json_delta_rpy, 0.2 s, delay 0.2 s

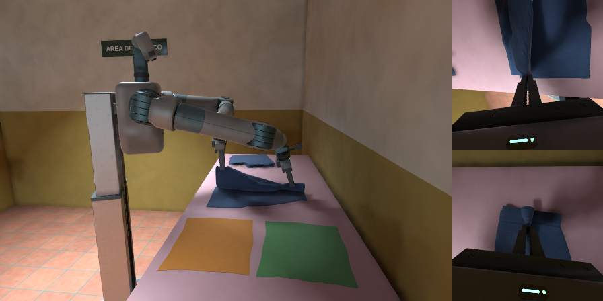R 765 -44 881, 37 16 -92, -31 -91 -28, 9. L 425 74 968, 9 27 -96, -32 -90 -29, 5. Base. Camera 119 -1314 1371, 22 95 -22, 97 -23 -2

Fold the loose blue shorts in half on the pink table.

{"right": {"position": {"x": -0.8, "y": -1.9, "z": -2.8}, "rotation": {"roll": 2.4, "pitch": -0.3, "yaw": 0.7}, "grip": 0.05}, "left": {"position": {"x": -8.4, "y": -15.7, "z": -11.1}, "rotation": {"roll": 2.0, "pitch": -0.8, "yaw": 0.1}, "grip": 0.05}}
